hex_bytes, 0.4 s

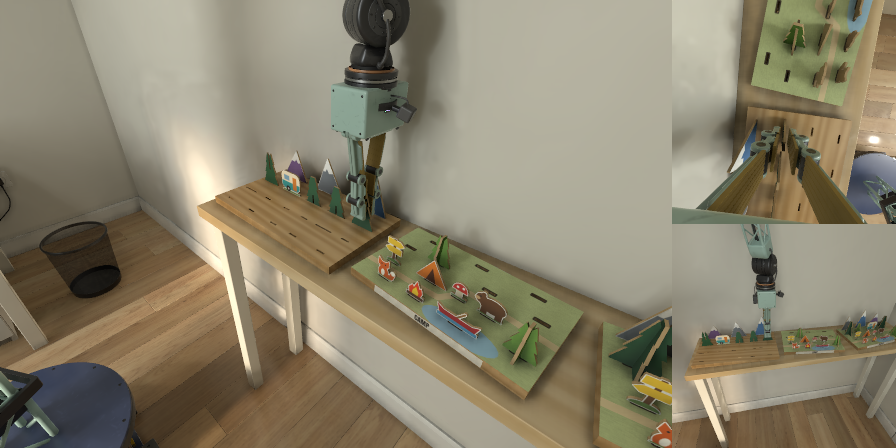R 58 351 617, -1 100 0, -69 -1 -73, 16. Camera 1184, 0 54 84, 100 0 0

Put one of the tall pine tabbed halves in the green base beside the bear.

8027FB805818806800FFF
